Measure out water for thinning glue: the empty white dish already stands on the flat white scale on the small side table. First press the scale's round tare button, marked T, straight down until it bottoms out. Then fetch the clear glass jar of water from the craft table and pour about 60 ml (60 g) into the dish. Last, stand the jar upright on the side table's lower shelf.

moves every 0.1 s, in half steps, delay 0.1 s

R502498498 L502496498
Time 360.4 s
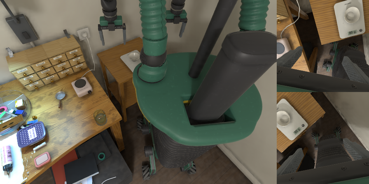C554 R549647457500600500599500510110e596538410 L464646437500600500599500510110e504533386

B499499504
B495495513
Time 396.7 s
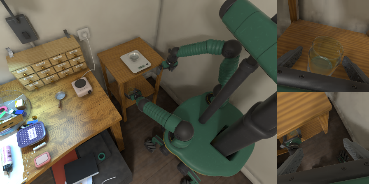C554 R554732462491596526595500532110e616627406 L481824479455550574585500552110e511727382

L514486475
L525478458
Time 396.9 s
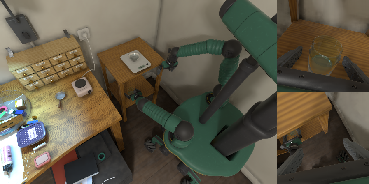C554 R554732462491596526595500532110e616627406 L482823477455550574585500552110e509724381

L536470439
L543464429
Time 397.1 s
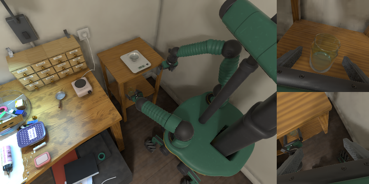C554 R554732462491596526595500532110e616627406 L486820471455550574585500552110e505720379

L545464427
L543466429e474470478
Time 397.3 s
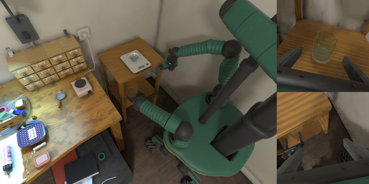C554 R554732462491596526595500532110e616627406 L491816463455550574585500552110e502715377

L540470435e476478476
L529478452
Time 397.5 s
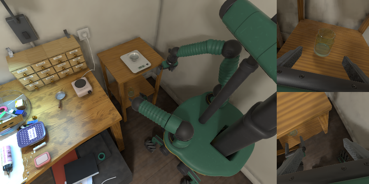C554 R554732462491596526595500532110e616627406 L496813455455550574585500552110e499712374

L518484473
L509492487
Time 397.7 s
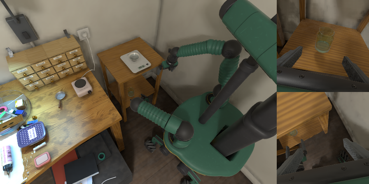C554 R554732462491596526595500532110e616627406 L498811452455550574585500552110e499711374

hold
hold
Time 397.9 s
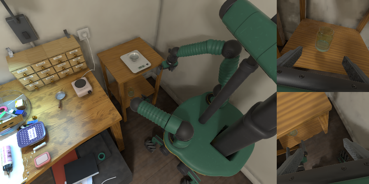C554 R554732462491596526595500532110e616627406 L498811452455550574585500552110e498711373

L500496500
hold
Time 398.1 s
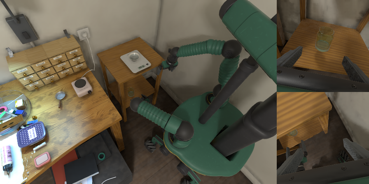C554 R554732462491596526595500532110e616627406 L498811452455550574585500552110e498711373

hold
L500496500
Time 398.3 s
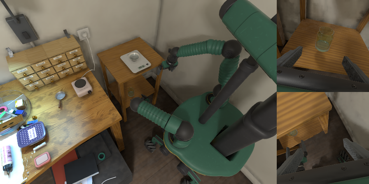C554 R554732462491596526595500532110e616627406 L498811452455550574585500552110e498711373

hold
L500496500
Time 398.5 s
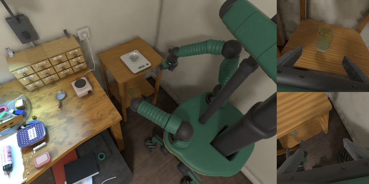C554 R554732462491596526595500532110e616627406 L498811452455550574585500552110e498710373

hold
hold
